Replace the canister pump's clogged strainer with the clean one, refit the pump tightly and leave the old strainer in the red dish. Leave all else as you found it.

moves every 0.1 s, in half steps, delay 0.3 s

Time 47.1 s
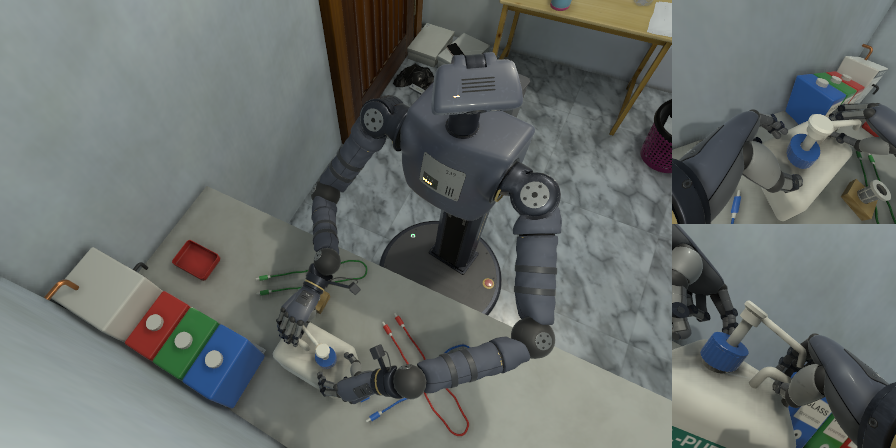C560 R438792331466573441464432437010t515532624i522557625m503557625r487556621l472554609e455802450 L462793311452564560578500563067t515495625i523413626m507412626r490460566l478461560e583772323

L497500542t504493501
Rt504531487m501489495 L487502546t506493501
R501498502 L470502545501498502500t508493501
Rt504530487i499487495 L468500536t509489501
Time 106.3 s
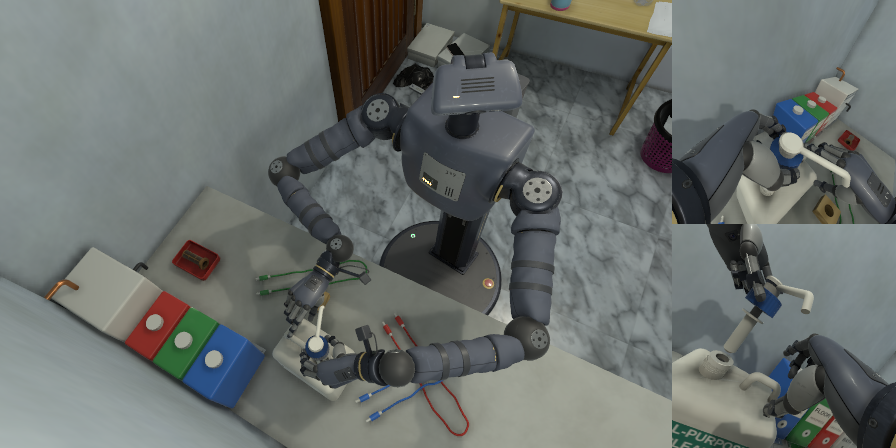C560 R443783338460573444457432441082t515493624i520602626m504577623r487563616l478548599e429767448 L457762318453561564581502558046t515485624i523424625m506423625r490457556l478458551e575757318

Rr500509499l501509496
Rr500507499l501505498
Rm500501500l500504498
Lt504473495
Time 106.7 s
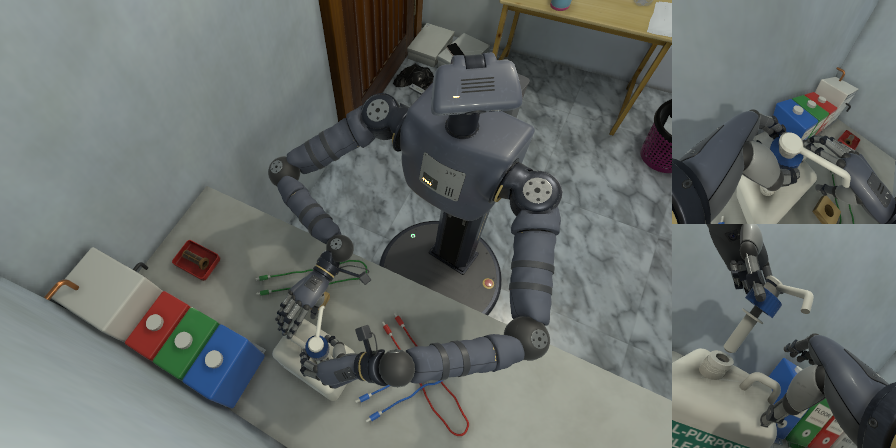C560 R443783338460573444457432441096t515488623i521604625m504604625r488602622l472600605e429767448 L457762318453561564581502558046t515485624i523424625m506423625r490457556l478458551e575757318

hold
hold
hold
Lt501473494
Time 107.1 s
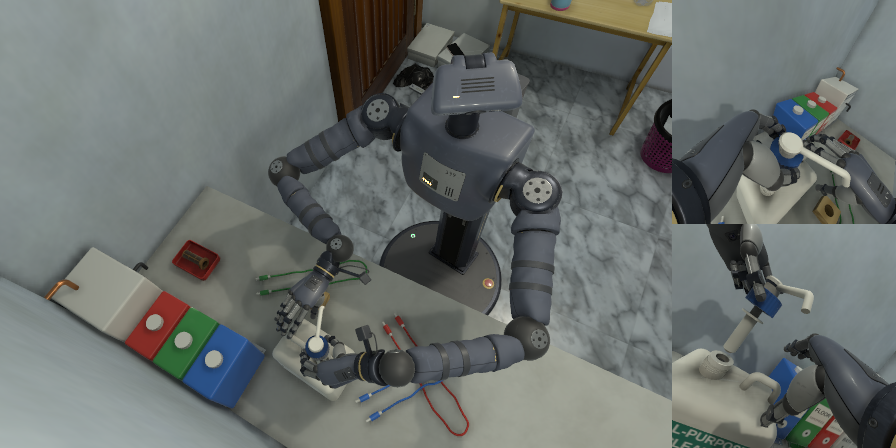C560 R443783338460573444457432441096t515488623i521604625m504606625r488607622l472604602e429767448 L457762318453561564581502558046t516485625i523424625m506423625r490457556l478458551e575757318

hold
hold
hold
hold
hold
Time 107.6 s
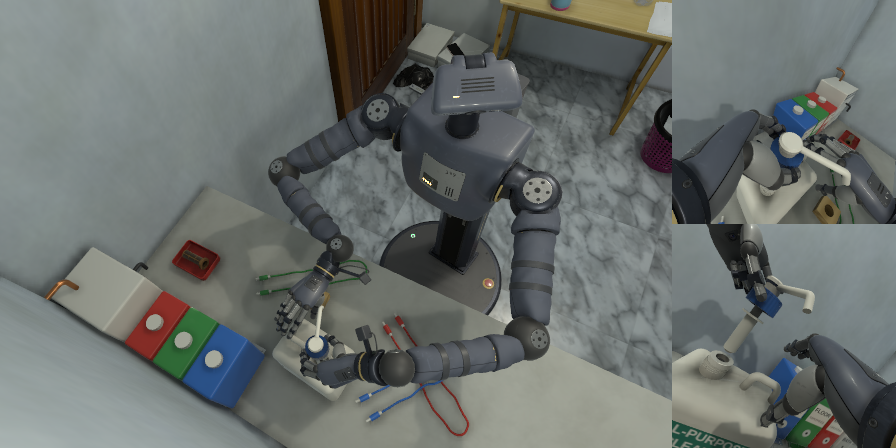C560 R443783338460573444457432441096t515488623i521604625m504606625r488607622l472604602e429767448 L457762318453561564581502558046t516485625i523424625m506423625r490457556l478458551e575757318

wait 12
Lt500473494
hold
hold
hold
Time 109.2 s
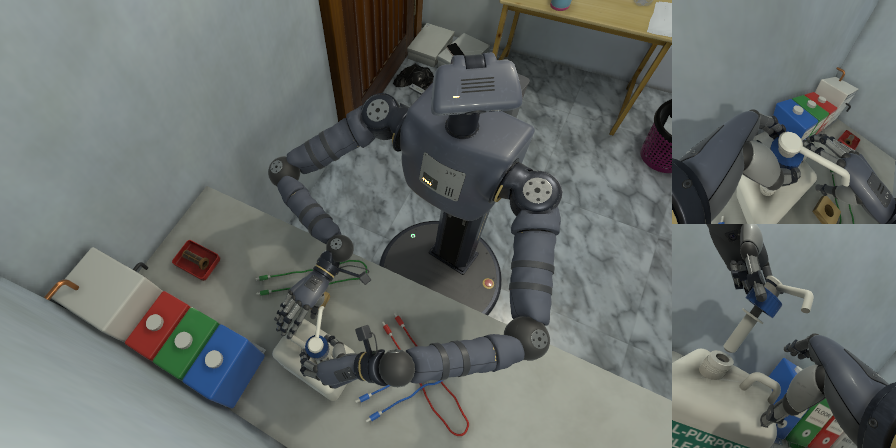C560 R443783338460573444457432441096t515488623i521604625m504606625r488607622l472604602e429767448 L457762318453561564581502558046t516485625i523424625m506423625r490457556l478458551e575757318

hold
hold
hold
Lt503474494
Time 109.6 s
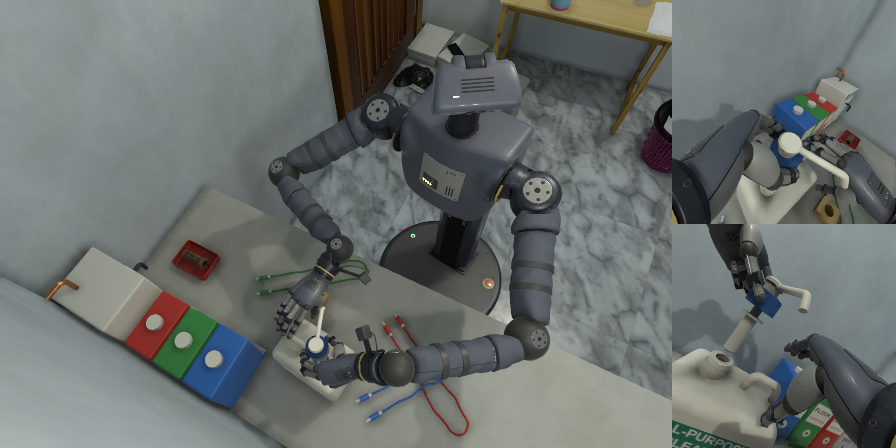C560 R443783338460573444457432441096t515488623i521604625m504606625r488607622l472604602e429767448 L457762318453561564581502558046t514485625i523424625m506423625r490457556l478458551e575757318

hold
hold
hold
hold
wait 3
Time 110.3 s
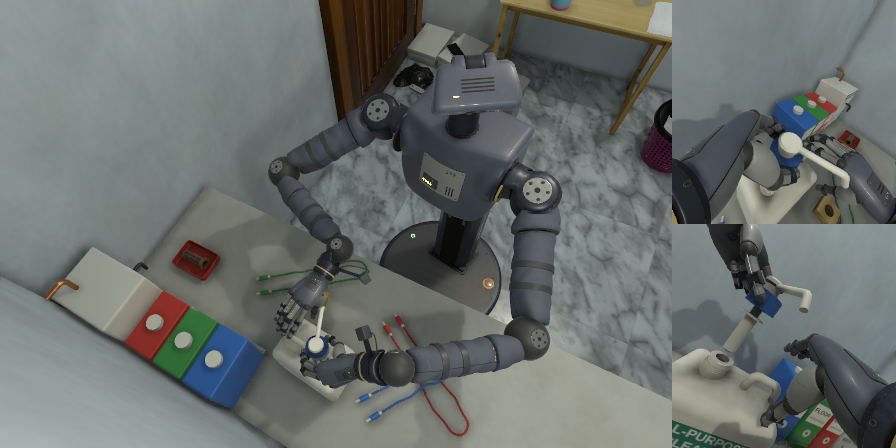C560 R443783338460573444457432441096t515488623i521604625m504606625r488607622l472604602e429767448 L457762318453561564581502558046t515485625i523424625m506423625r490457556l478458551e575757318

hold
hold
hold
hold
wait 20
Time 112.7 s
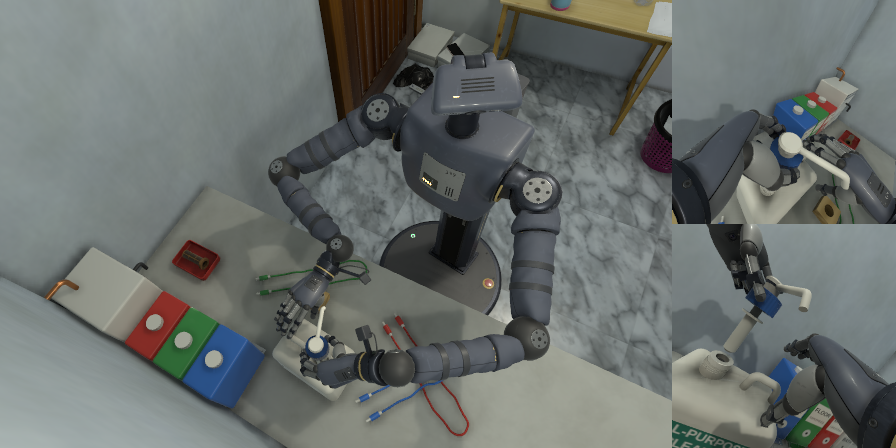C560 R443783338460573444457432441096t515488623i521604625m504606625r488607622l472604602e429767448 L457762318453561564581502558046t515485625i523424625m506423625r490457556l478458551e575757318

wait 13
Lt504473495
hold
hold
hold
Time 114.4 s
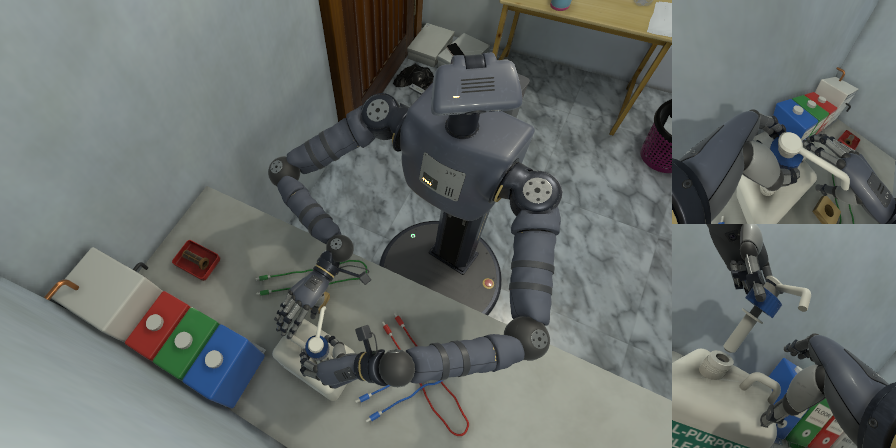C560 R443783338460573444457432441096t515488623i521604625m504606625r488607622l472604602e429767448 L457762318453561564581502558046t515485625i523424625m506423625r490457556l478458551e575757318

Lt501473494
hold
hold
hold
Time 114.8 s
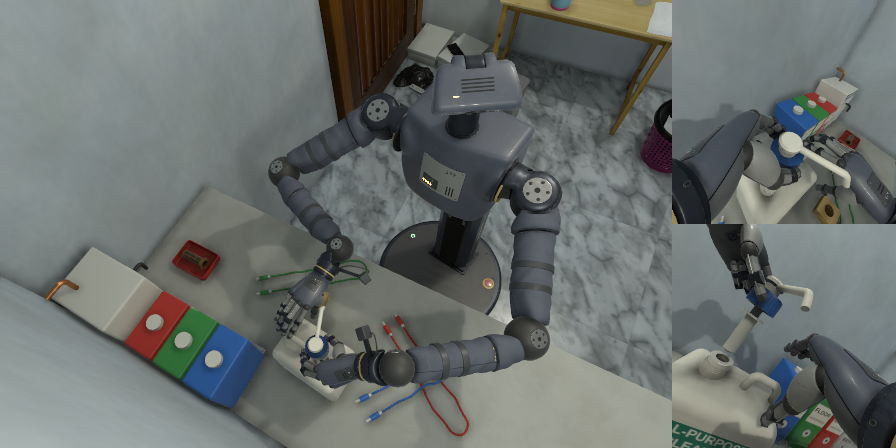C560 R443783338460573444457432441096t515488623i521604625m504606625r488607622l472604602e429767448 L457762318453561564581502558046t517485625i523424625m506423625r490457556l478458551e575757318

hold
hold
hold
hold
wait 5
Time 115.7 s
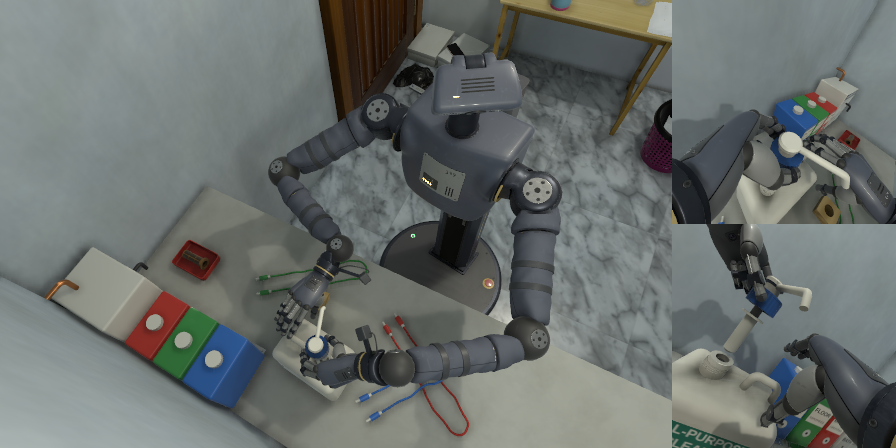C560 R443783338460573444457432441096t515488623i521604625m504606625r488607622l472604602e429767448 L457762318453561564581502558046t516485625i523424625m506423625r490457556l478458551e575757318

hold
hold
hold
Lt500474494
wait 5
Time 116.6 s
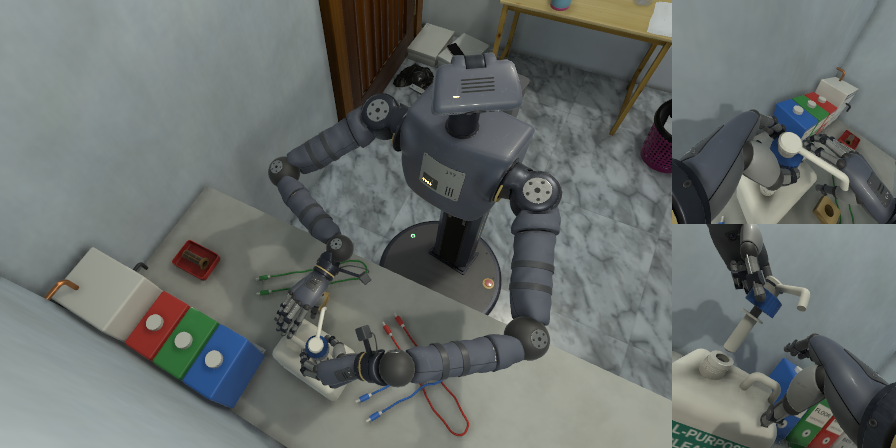C560 R443783338460573444457432441096t515488623i521604625m504606625r488607622l472604602e429767448 L457762318453561564581502558046t514485625i523424625m506423625r490457556l478458551e575757318

hold
hold
Lt503473494m500513497
hold
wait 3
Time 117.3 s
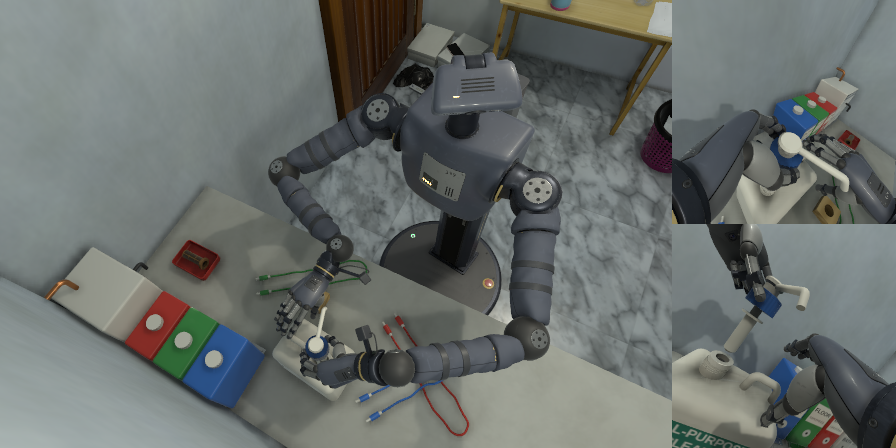C560 R443783338460573444457432441096t515488623i521604625m504606625r488607622l472604602e429767448 L457762318453561564581502558046t515485625i523424625m506423625r490457556l478458551e575757318

hold
hold
hold
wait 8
Rt500513502i500492501m500492500r500492500l500494503 L500512500496500501500
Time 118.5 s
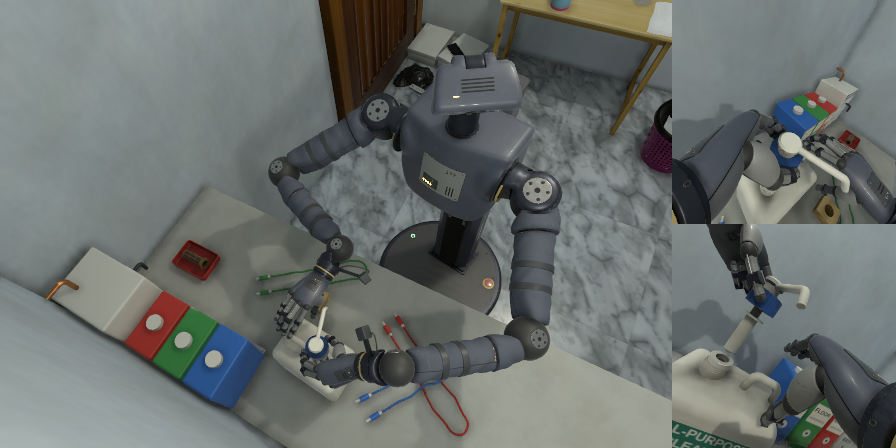C560 R443783338460573444457432441096t515488623i521604625m504606625r488607622l472604602e429767448 L457762318453561564581502558046t515485625i523424625m506423625r490457556l478458551e575757318

Rt500516502i500488501m500488500r500488500l500491505 L498524501493500501500
Rt500514501m500488500r500489500 L498530501
Rt500510500m500488500r500489500l500494503 L498532501
Rt500509500i500494499m500488500r500489500l501491503 L500540500
R500500500t500511500i500491500m500488500r500489500l501490502 L500548500498500501500
R493508492500498500500t500510500i500490500m500488500r500489500l500489501 L501558502
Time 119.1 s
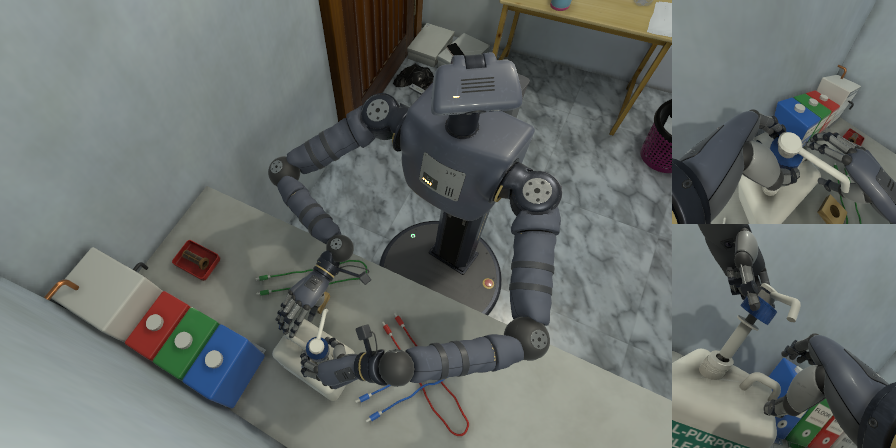C560 R443783338460573444457432441074t515504625i521592626m504594625r488595622l472596607e429767448 L457768318453563562581504558046t515485625i523424625m506423625r490457556l478458551e575760319

R487520482500496500500t500509500i500490500m500488500r500488500l500488500 L501564502
R480530475500494500500t500507500i500490500m500495500r500494500l500490500e502502496 L500562500
R479532473500494500500t500502500i500495500m500496500r500495500l500495500 L500552500
R482528476t500499499r500497500l500498500 L501540502
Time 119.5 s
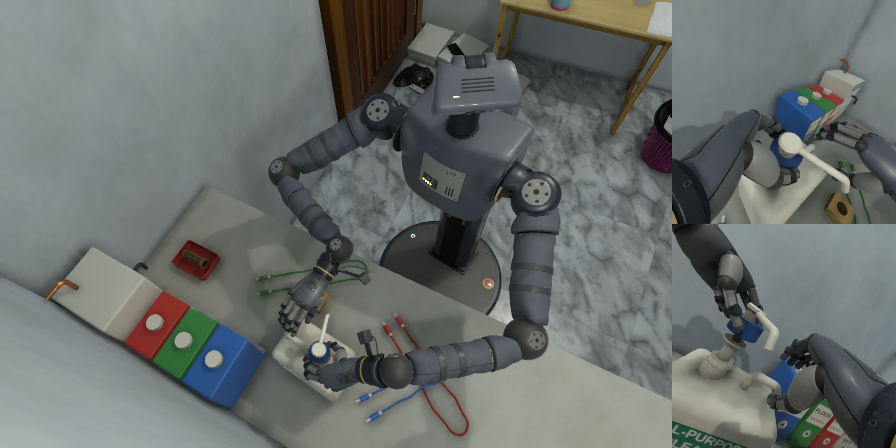C560 R443783337461573444458432440053t515514625i521583626m504581626r488583622l473585609e429767449 L457777318453563561581505558046t515485625i523424625m506423625r490457556l478458551e576764320

R489524481t500504499i500496499m500497499 L503528500
R494512490t500500499i500498500m500499500 L503518500500494500500
Rt500504499i500496499 L503510500500488500500
Rt500500501i500499500 L501504502500482500500
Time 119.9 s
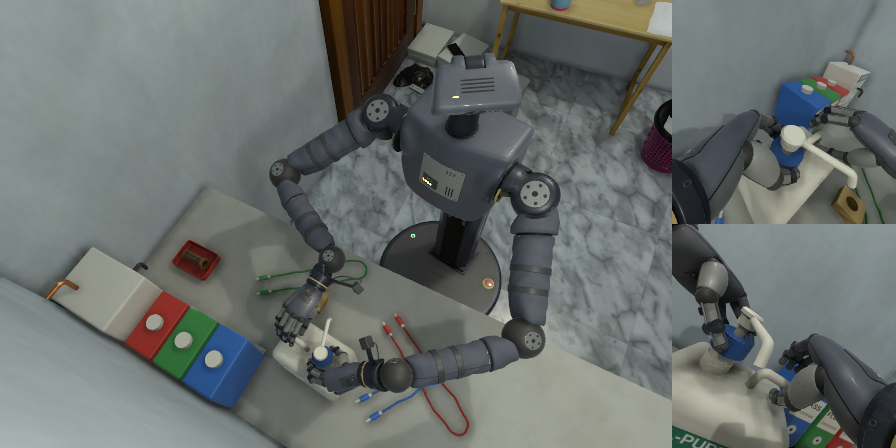C560 R439790332463573443460432439040t515519625i521575626m504573626r488574622l473576609e430768447 L457789318453563561581505558046t515485625i523424625m506423625r490457556l478458551e577770322

Rt500500501 L498502501500480500500
L496502498500484500500t504475495
Ri500501500 L495502497500488500500
L495504497500500500500
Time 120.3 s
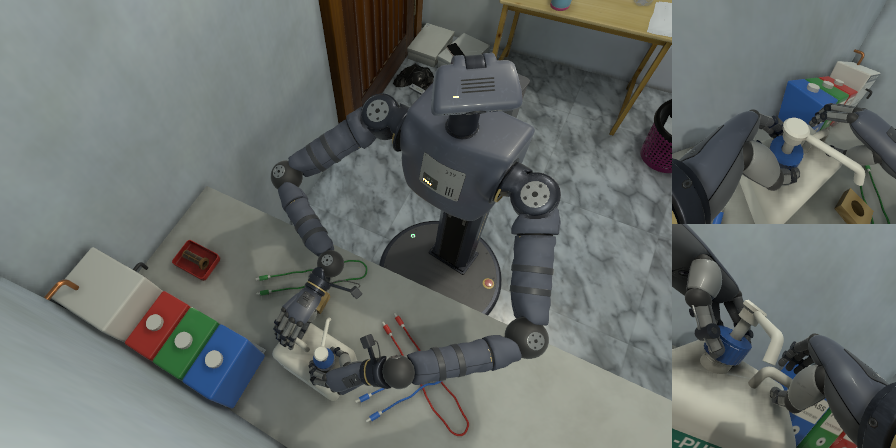C560 R438792330463573443460432439035t515522624i521571625m504572625r488573622l473575609e430769446 L457791318448563557577505564046t515484624i523424625m506422625r490457556l478458551e579771322

L496504495500514500500t506474495m499514496
L496506495500526500500
L496504495498532501500
L496502498498534501500
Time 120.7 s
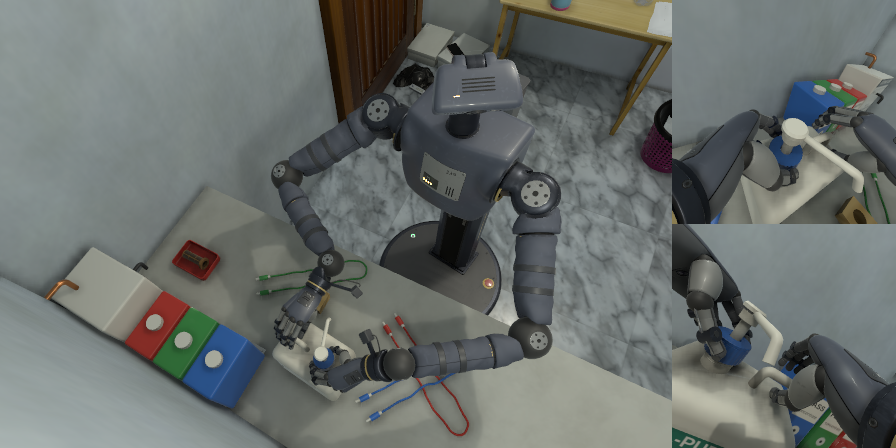C560 R438791330463573443460432439036t515521625i521572625m504572625r488573622l473575609e430769446 L457791318445563555573504568046t514485624i523424625m507423625r490457556l478458551e580770322

L496502498500530500500e449522523
L497502500502518499500
Lt501473494m500511497
L501502502500502500500
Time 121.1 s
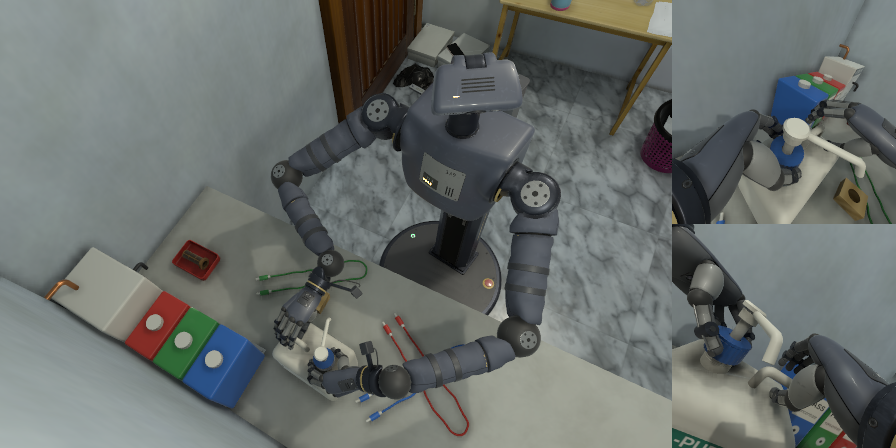C560 R438791330463573443460432439036t515521625i521573625m504572625r488573622l473575609e430769447 L457792317460564566588505547046t517486625i523425625m506424624r490457556l478458551e570772325

hold
L500502500
Lt500473494i499511498
hold
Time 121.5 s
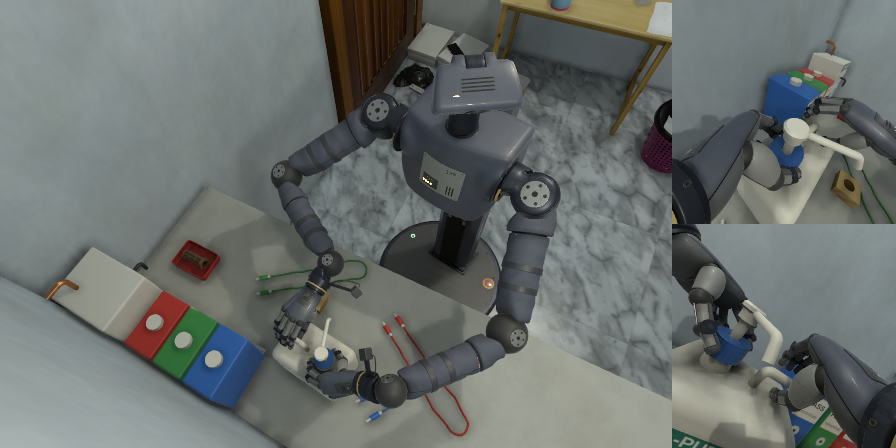C560 R438791330463573443460432439036t515521625i521573625m504572625r488573622l473575609e430769447 L457792317464563568590505543046t517485625i523425625m506424624r490457556l478458551e569773326

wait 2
Rt500506500i500496500m500495500r500495500l500496500 Lt500479497i499508499m500509498
Ri500495500l500495500 Lt500493500i500503500m500503500
Rt500506500i500495500m500494500r500494500l500495500 Lt500501500i500499500m500499500
Rt500506500i500495500m500494500r500494500l500495500 Lt500502500i500498500m500498500
Rt500505500i500495500m500495500r500494500l500495500 Lt500503500i500497500m500497500
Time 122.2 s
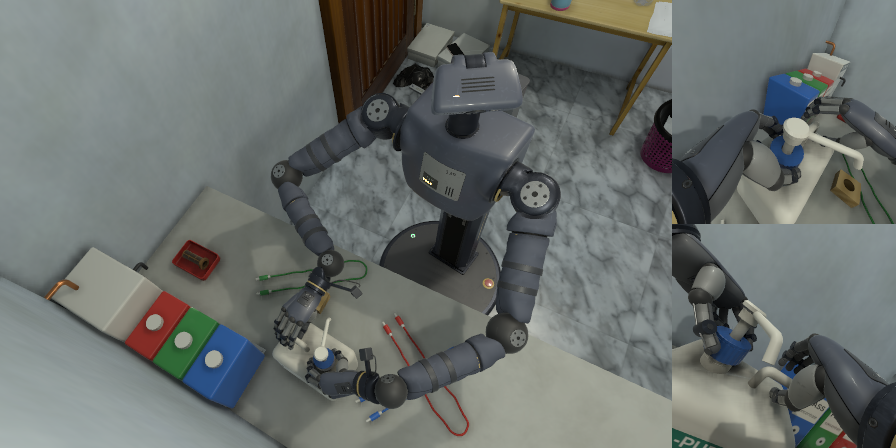C560 R438791330463573443460432439034t515522625i521572625m504571626r488572622l472574609e430769447 L457792317464563569590505543046t517485625i523425625m506424624r490457556l478458551e569773326

Rt500505500i500495500m500494500r500494500l500495500 Lt500504500i500496500m500496500
Rt500501500i500495500m500494500r500494500l500495500 Lt499508499i500490500m500490500r500501502l501502502
Rt500500499i500495500m500494500r500495500l500495500 Lt498506500i500491500m500492501r500502506l501502506
Ri500495500l500495500 Lt498504500r500501504l500501504
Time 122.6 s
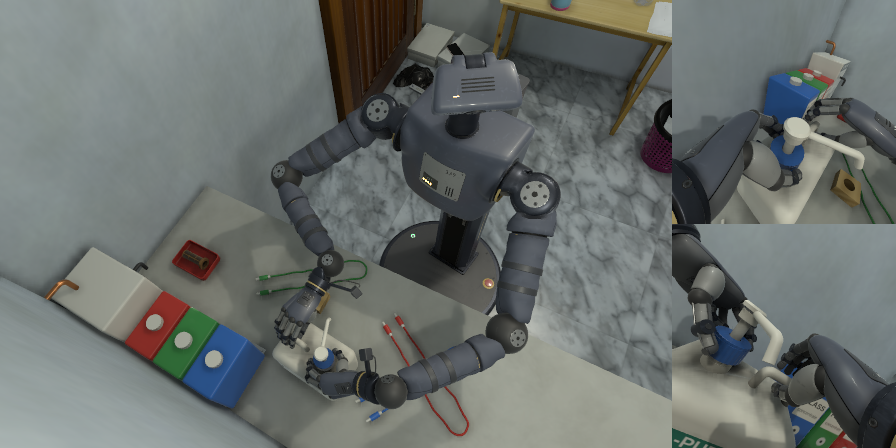C560 R438792330463573443460432439020t515529625i521565625m504564626r488564622l472568609e430769447 L457792317464563569590505543051t517488625i523422625m506421625r490457556l478458551e569773326

Rt501513496i500496498m500497498r500496500l500493500 Lr500501503l500501503
Rt503534487i499486494m501493496 Lr500500502l500500502
Rt507549472i499477488m501488493
Rt508551466i499475486m501485492r501490495 L498500501t500499500r500500502
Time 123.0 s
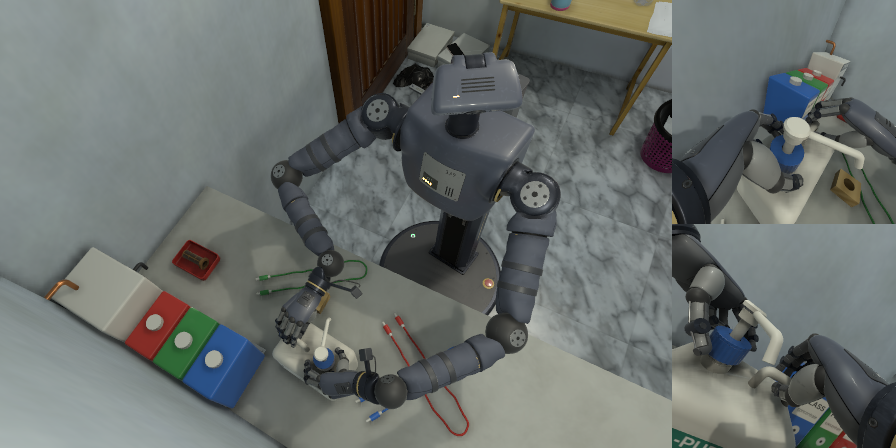C560 R438792330463573443460432439014t515529625i521559626m504558626r488558622l472561609e430769447 L457792317464563569590505543068t516495625i524413625m506412625r490459561l479460555e569773326

Rt508550467i499474486m500484492r501489495 L490498501502492499500r500500502l500500502
Rt507548469m500485492 L479498500502482496500r500500502
Rt507546471i499476488m501486493r501491496 L474496501502478493500r500500502
Rt506542476i499480490m503488494 L477496498500480494500l501500501
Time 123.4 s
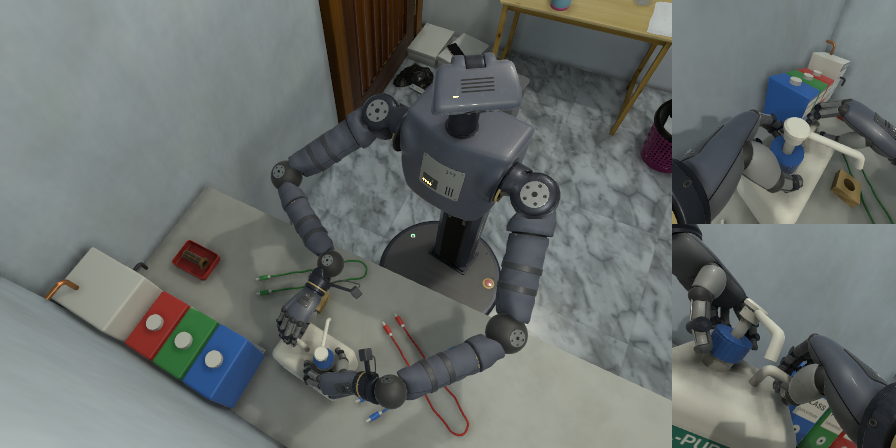C560 R438792330463573443460432439008t515534624i520557624m505557625r487557623l472556609e430769447 L457792317464563569590505543068t515495625i524412625m506412625r490459563l478461557e569773326

Rt504537481i499484493m502490495r502492497 L497496487500484497500r500501501
Rt503533485i499485494m500491496 L517498474500488500500t502491501
Rt503531486i500486494r501493497 L522498465t501490501
Rt502529488i499487495m500492496 L517498456500496500500t500489500
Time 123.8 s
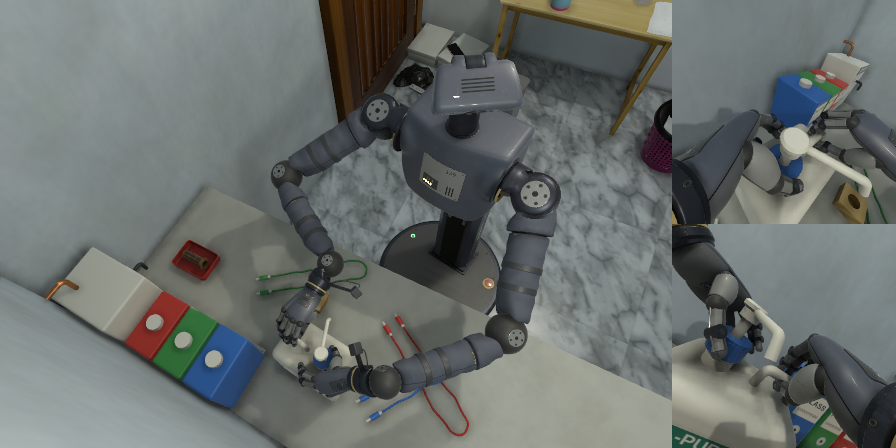C560 R438792330463573443460432438008t515534624i520557624m504557625r487556622l472556609e430769447 L452792317457564563583500556075t514502624i524412625m506412625r490459565l478461559e569772325

Rt502527489i500488495 L502498453t500488500
Rt501526490m501493497 L494498460t500486500
Rt502527489 L520498493t502486500
Rt502530488i499487495m501492497 L556500531t503487501e571522494
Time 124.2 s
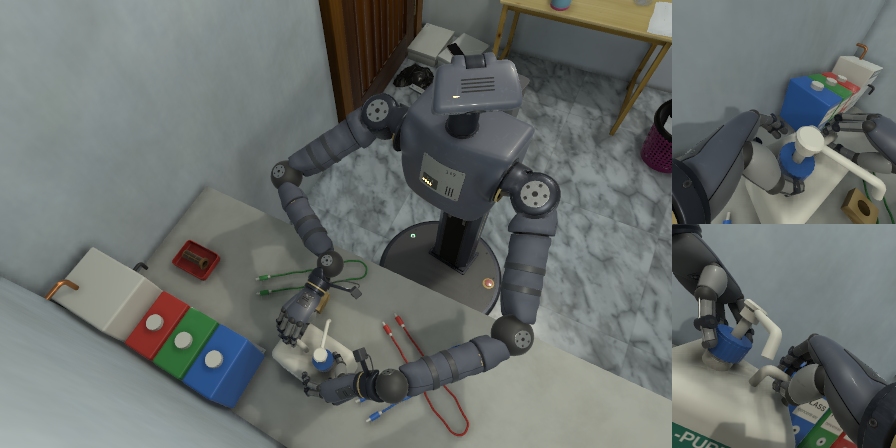C560 R438792330463573443460432439009t516533624i521558625m503557625r487556622l472556609e430769447 L455792311454564561580500560074t515501624i524412625m506412625r490460566l479461560e571771324

Rt502532486m500492496 L579500551
Rt502533485i499485494 L575498549t501504501
Ri499486494 L528498529t500508500
Rt502532486m501492496 L478500517
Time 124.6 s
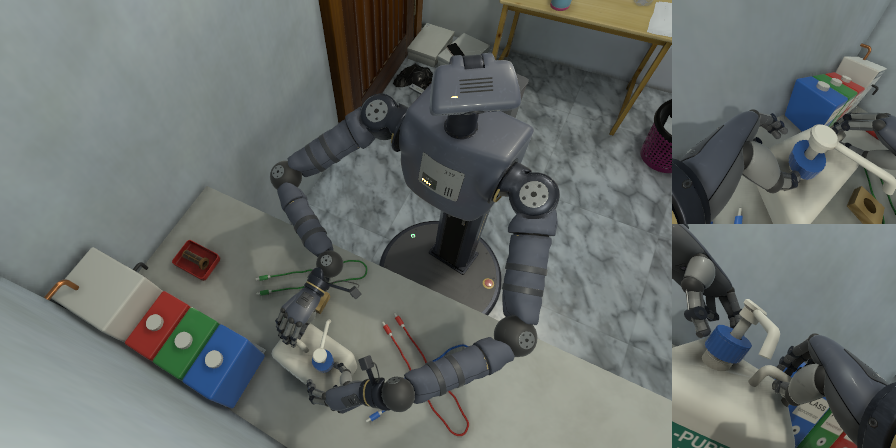C560 R437792330463573443460432439009t516533624i521557624m504557625r487556622l472556609e430769447 L460792309454564561580500560061t515488624i524412625m506412625r490460566l479461560e576772324

Rt502531486 L454502524i501507501
L453502538i502507501
Rt502530487i499488495m501493497 L462502551t500501500i502510501
L467500550i502512501
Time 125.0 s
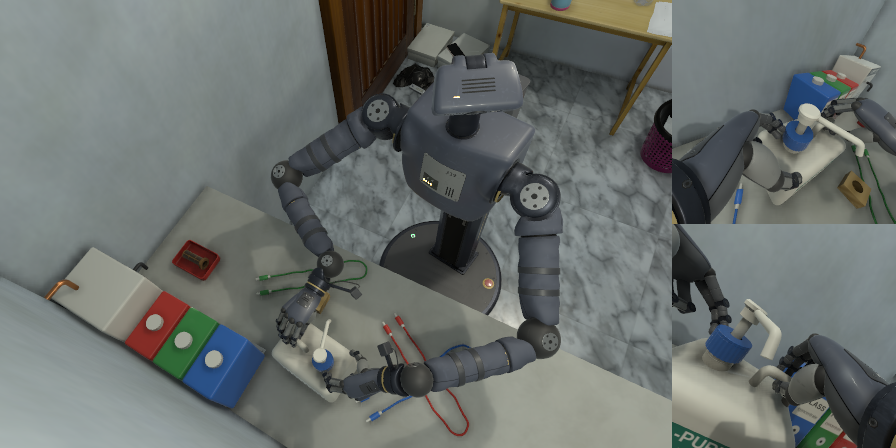C560 R437792330463573443460432439009t515533624i521557624m503556625r487556622l472556609e430769447 L467792314453564560579501561068t515493625i522407625m506412625r490460566l479461560e585774323

Rt502531487r502493497 L455500510i501511501m500507500
L447500467i500507500m500508499
L469498461500500500500i499499500m500503500r500499502
L507500465500498500500i499496500m500499500
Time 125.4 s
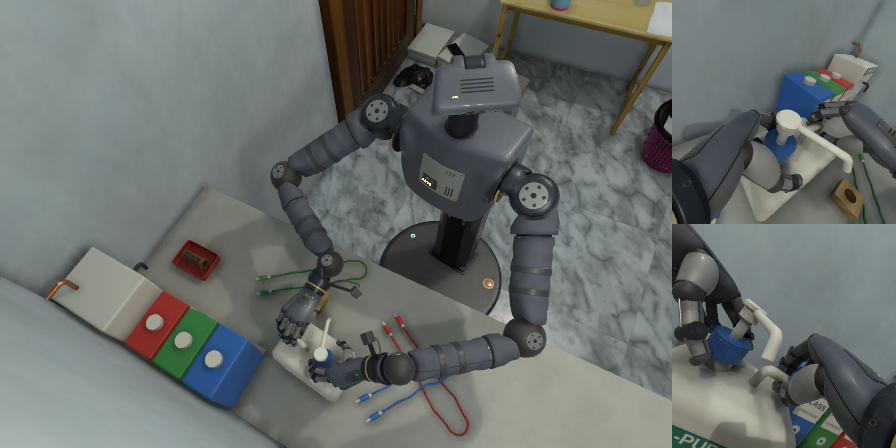C560 R438792330463573443460432439009t515533624i521557624m504557625r487556622l472556609e430769447 L458792322453564561580500560070t515494624i524411625m506407626r490460565l479461560e578774324

L524498461498494501500i500495500
L522498455t498493501i500497500
L505498451500496500500t498491501
Rt501530487r501493497 L497498457500494500500t498490500
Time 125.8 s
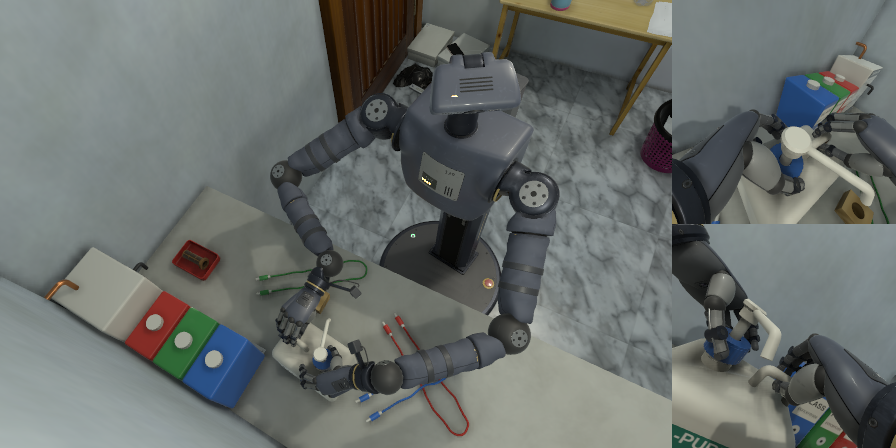C560 R437792330463573443460432439009t516533624i521557624m505557625r488556622l472556609e430769447 L454792315453564561579500561072t517501624i524414626m506413625r490460566l479461560e572773325

L523500496t499488500
L557502535500496500500t501488500
L576502553500494500500t501494500
L570498553t501502500
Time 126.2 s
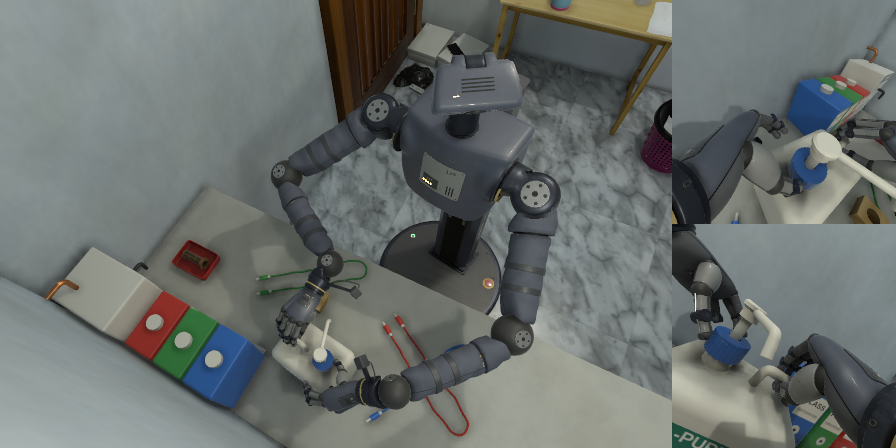C560 R437792330463573443460432439009t516533624i521557624m505557625r488556622l472556609e430769447 L455792306451564559577500563073t513500624i524412626m506412625r490460567l479461560e571771324

L525498531500498500500t501505500
L476500515501498502500i500504500
L452500521501498502500i501506500
L450500533500498500500
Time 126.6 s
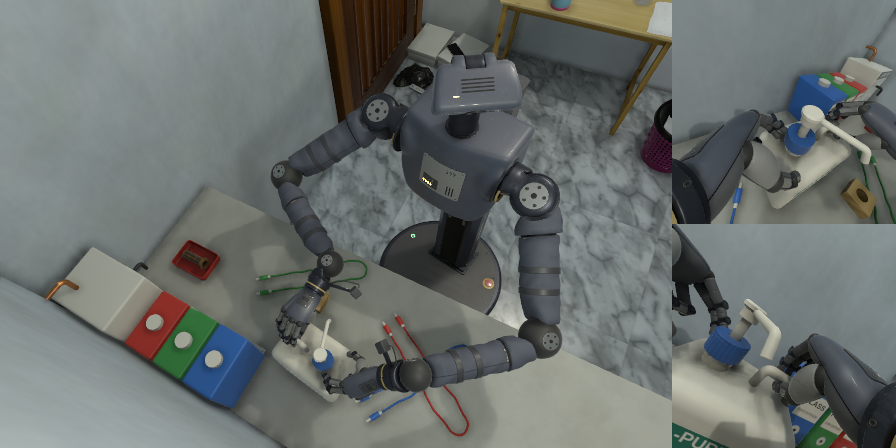C560 R437792330463573443460432439009t516533624i521557624m505557625r488556622l472556609e430769447 L469792315449564557575500567065t514490624i524408625m506412625r490459567l479461560e589774323

L456500547i502509501
L460500548500500500500i502511501
L454498505500498500500i501511501m500507500
L453498459502496499500m500507500
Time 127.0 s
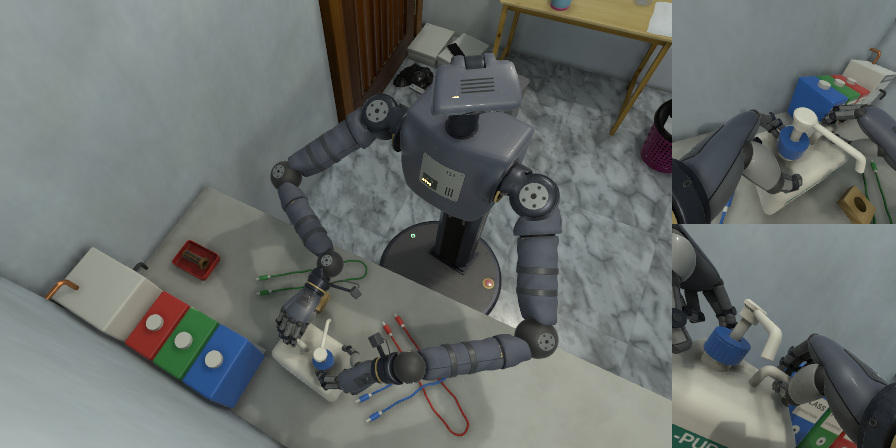C560 R437792330463573443460432439009t515533624i521557624m505557625r488556622l472556609e430769447 L462793317446564555572501570072t515494624i523405624m506409625r490459567l479461560e584774323

L475498456i499500500m500503500
L511500470500498500500i499496500m501500500
L528498465498494501500t499496501i499495500m500499500
L526498456498494501500t498494501
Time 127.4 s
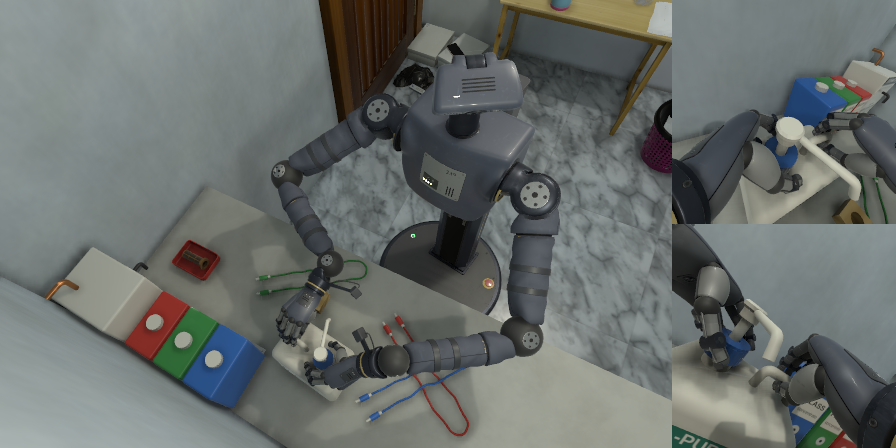C560 R437792330463573443460432439009t515533624i521557624m505557625r488556622l472556609e430769447 L453793318445564554570500571065t515494624i525417626m506412625r490460566l479461560e575774324

L512498453498496501500
L506500458500496500500t498489501
L524500497500496500500t499488501
L551500540500494500500t500488500
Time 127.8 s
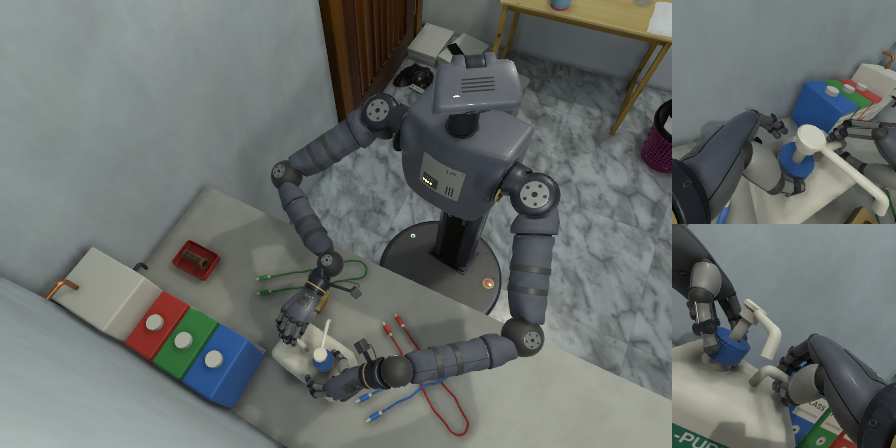C560 R437792330463573443460432439009t515533624i521557624m505557625r488556622l472556609e430769447 L456793311444564552568500573074t516502624i524412626m506412625r490459567l479461560e578773324

L566500564t500495500
L562498562500496500500t501502500
L519500534500496500500t501505500
Ri499489495r500493496 L475500511500498500500
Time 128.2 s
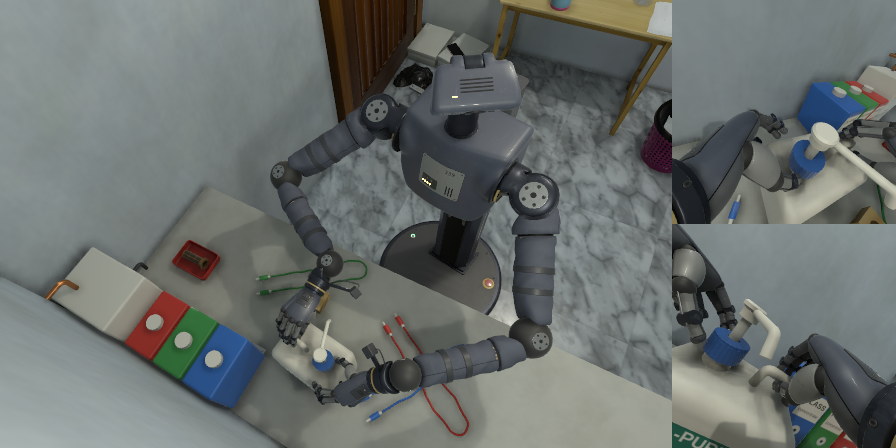C560 R437792330463573443460432439009t516533624i521557624m505557625r488556622l472556609e430769447 L462793310442564550566500575064t514491625i523412626m506412625r490459567l479461560e584773323

L451500514500498500500i501505500
L446500526500498500500t500501500i502506500
L449500539502498499500i502509501
Rt503532485i500488495m500492496 L457498542i502511501
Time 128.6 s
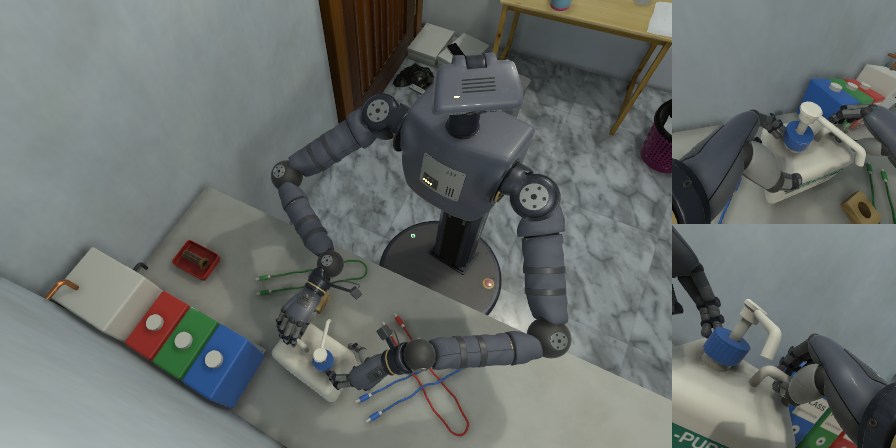C560 R437792330463573443460432439009t515533624i521557624m505557625r488556622l472556609e430769447 L468793317440564548562501578069t515494625i522408625m506412625r490459567l479461560e591775323

Rt503533485i500487495 L480498507500500500500i501511501m500507500
L504496465500498500500i500508501m500508500
L507496465500498500500m500507500
L505498482m500502500
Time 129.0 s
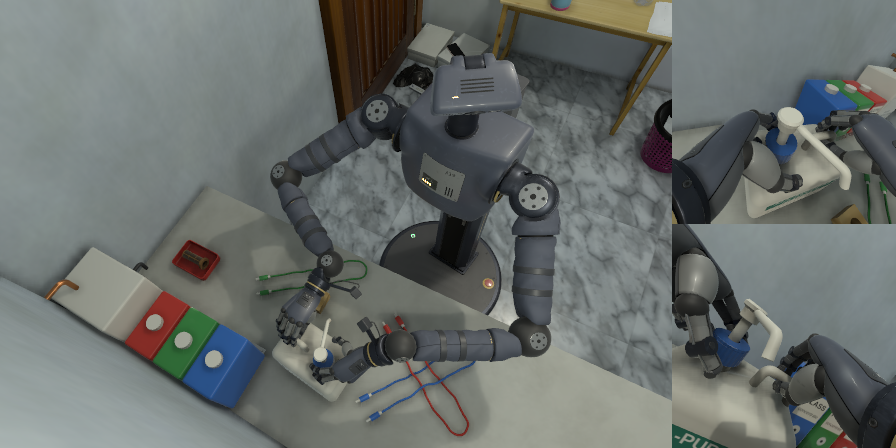C560 R437792330463573443460432439009t515533624i520557624m504557625r487556621l472556609e430769447 L457793322439564546560500580072t515495625i524410625m506405625r490459567l479461560e582777325

Li500496500m500499500
Rt502532486i499488495 L500498500i499495499
Li499495499m500498500
hold
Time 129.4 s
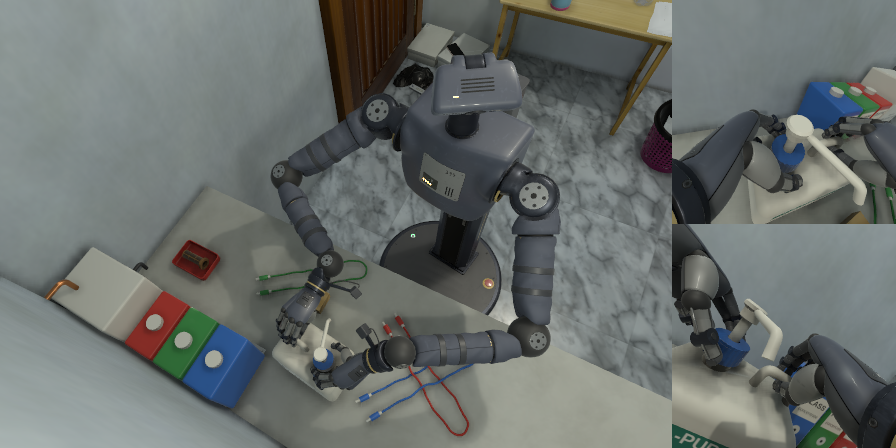C560 R437792330463573443460432439009t515533624i521557624m504557625r487556621l472556609e430769447 L458793317438564546559500580064t515495625i524418626m506414625r490459567l479461560e582775324

Rt502531486
hold
L497500500
L475500493500498500500
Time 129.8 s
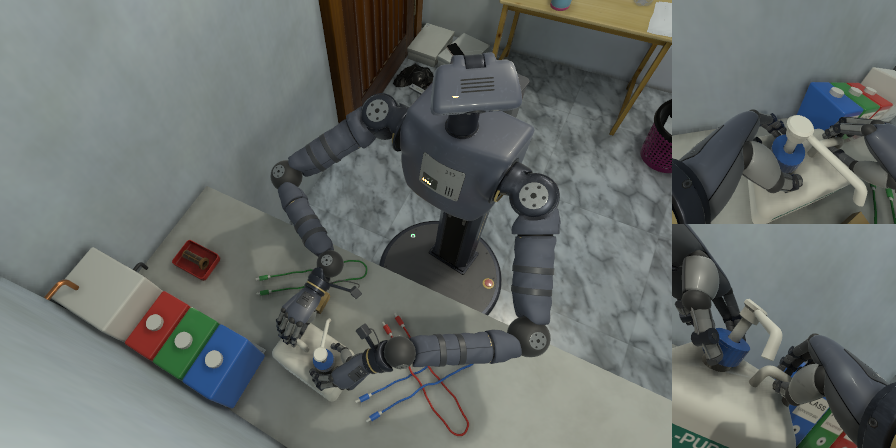C560 R438792330463573443460432439009t515533624i521557624m504557625r487556621l472556609e430769447 L458793317438564546559500580068t515495625i523412625m506412625r490459567l479461560e582775324

L456502486
L480500486500498500500
L518500481498496501500
L535500470498496501500t500493500
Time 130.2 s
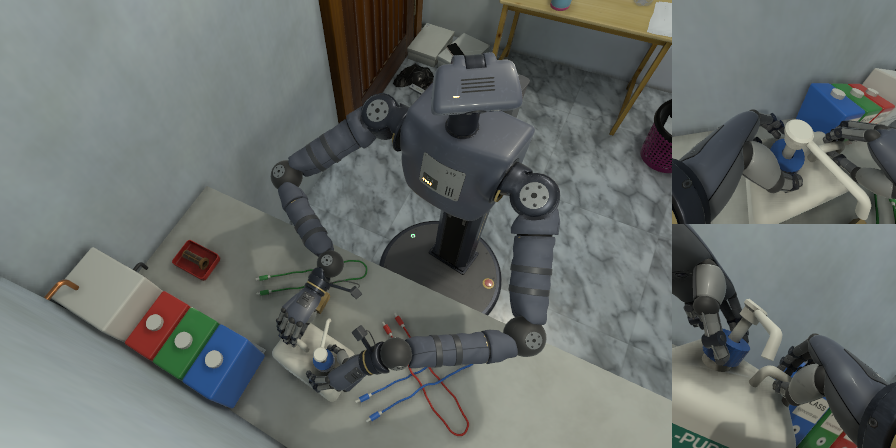C560 R438792330463573443460432439009t515533624i521557624m504557625r487556621l472556609e430769447 L453793315438564545559500581072t515499624i523412625m506412625r490459567l479461560e576775325

L531500462500496500500t499491500
L519500454500496500500t498489500
L511498458t498488500
L526500499500496500500t499487500
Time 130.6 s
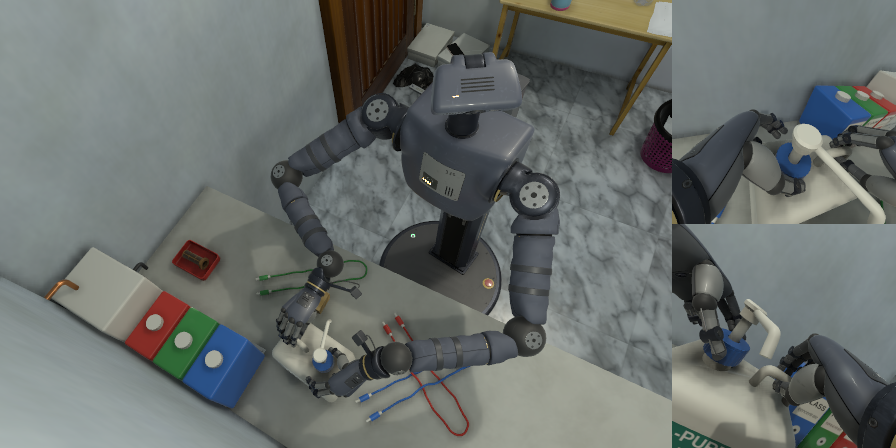C560 R438792330463573443460432439009t515533624i521558624m504557625r487556621l472556609e431769446 L456793312437564544557500582075t517502624i523412625m506412625r490459567l479461560e579775324

L545500548t500488501e552522505
L557500575500496500500t501496501
L553498570t501504500
L516498537500498500500t501506500
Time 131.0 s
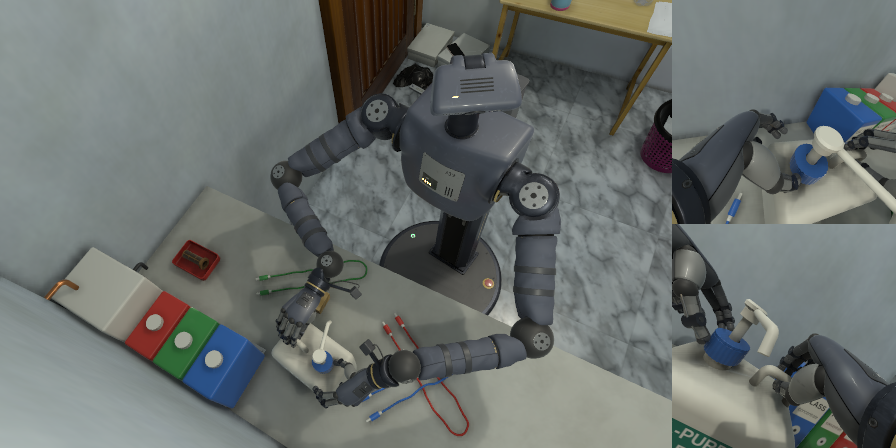C560 R437792330463573443460432439009t515533624i521558624m504556625r487556621l472556609e430769447 L461793308436564543555500583064t514491624i523412625m506412625r490459567l479461560e583774323

L475500508t500505500i501504501
L451500508500500500500t500503500i502506501
L445500522500500500500i502506501
L447500536501500502500i502509501
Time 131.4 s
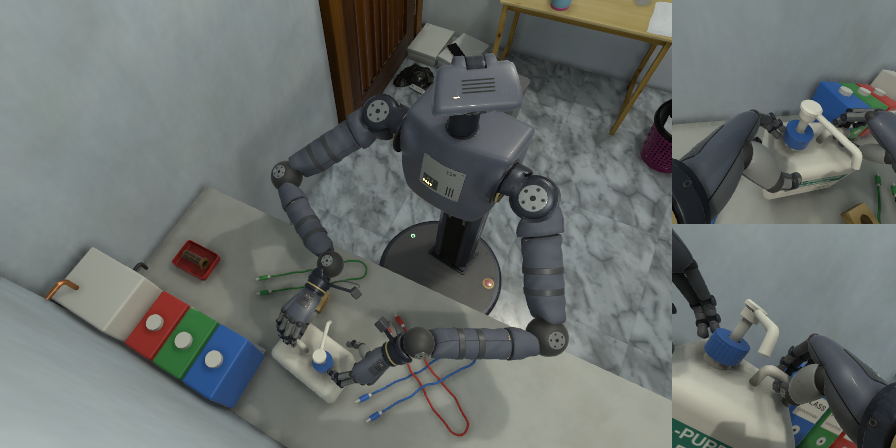C560 R437792330463573443460432439009t515533624i521558624m504556625r487556621l472556609e430769447 L468793318435564540552500585068t515493624i522408625m506412625r490459567l479461560e593778325

L451500538i502511501
L458500494500500500500i501511501m500508500
L467498450i500508500m500508500
L489498451500500500500i499501500m500503500
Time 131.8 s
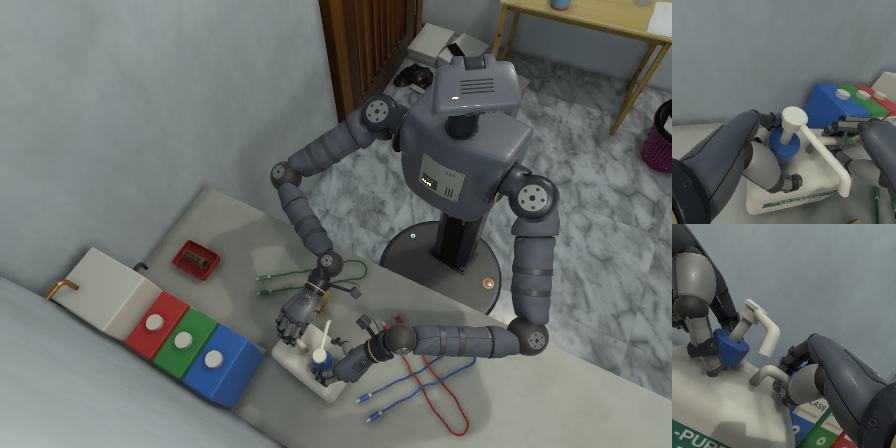C560 R437792330463573443460432439008t515533624i521557624m504556625r487556621l472556609e430769447 L457794321434564539551500586073t515495624i524408625m506405625r490459567l479461560e583780326

L520500472500498500500i499496500m500499500
L539498474498496501500i499495500
L536498466498496501500t499495500i500496500
L523500456500496500500t499493500
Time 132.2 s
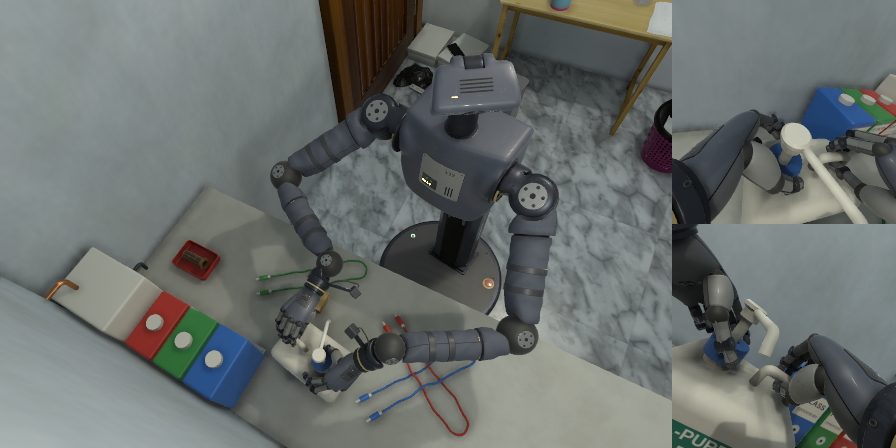C560 R437792330463573443460432439009t515533624i521558624m504557625r487556621l472556609e430769447 L453794314434564539551500586068t516499624i524417626m506413625r490459567l479461560e576777326

L515500460t499492500
L525500502500498500500t499490501
L542500551500496500500t500491501
L551500577t500498500
